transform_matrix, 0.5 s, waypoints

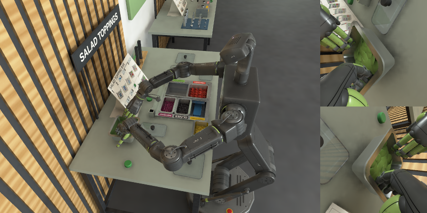R 635 -2 947, 51 -29 -81, 14 96 -25, 82, tips 15 -1 124, 21 97 125, 4 96 125, -12 95 122, -28 96 107. L 631 225 947, 49 32 -81, -17 95 27, 83, tips 15 1 125, 22 -98 125, 5 -97 125, -13 -95 121, -27 -92 108. Base. Camera 155 1006 2019, 20 -70 -68, -97 -23 -5
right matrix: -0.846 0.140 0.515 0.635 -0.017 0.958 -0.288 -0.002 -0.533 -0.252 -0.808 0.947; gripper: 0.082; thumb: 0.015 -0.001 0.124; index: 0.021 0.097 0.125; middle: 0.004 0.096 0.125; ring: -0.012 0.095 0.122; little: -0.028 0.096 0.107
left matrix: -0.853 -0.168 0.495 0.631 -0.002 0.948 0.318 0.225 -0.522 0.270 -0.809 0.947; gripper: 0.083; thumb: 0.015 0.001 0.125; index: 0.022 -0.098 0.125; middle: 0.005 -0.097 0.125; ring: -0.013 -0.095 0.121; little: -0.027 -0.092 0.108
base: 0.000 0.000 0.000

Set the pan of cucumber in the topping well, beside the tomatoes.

right matrix: -0.848 0.155 0.507 0.572 -0.010 0.951 -0.308 -0.105 -0.530 -0.266 -0.805 0.979; gripper: 0.067; index: 0.020 0.081 0.127; middle: 0.004 0.083 0.125
left matrix: -0.852 -0.182 0.490 0.568 -0.008 0.942 0.335 0.138 -0.523 0.281 -0.805 0.981; gripper: 0.066; index: 0.021 -0.080 0.126; middle: 0.004 -0.082 0.125; little: -0.028 -0.096 0.106
